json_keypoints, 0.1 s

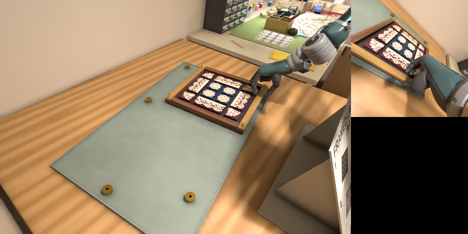R 319 -356 56, 5 3 -100, 98 -21 5, 24, tips 16 27 125, 24 66 126, 7 66 125, -10 43 56, -22 42 51. Base. Camera 407 396 522, 23 -71 -66, -94 -34 3
{"arm": {"points": [312.7, -359.9, 175.8, 297.8, -351.9, 55.0, 340.3, -360.9, 57.0], "thumb": [15.5, 27.4, 124.6], "index": [24.4, 66.1, 125.6], "middle": [7.1, 65.9, 125.5], "ring": [-10.0, 42.9, 55.5], "little": [-22.0, 41.9, 50.8]}, "base": [0.0, 0.0, 0.000]}

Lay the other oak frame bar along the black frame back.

{"arm": {"points": [337.5, -330.7, 201.2, 321.1, -322.8, 80.3, 366.7, -330.9, 82.5], "thumb": [15.6, 26.1, 124.6], "index": [24.5, 67.2, 125.3], "middle": [7.1, 67.8, 125.6], "ring": [-9.9, 41.4, 58.5], "little": [-22.0, 40.4, 53.3]}}
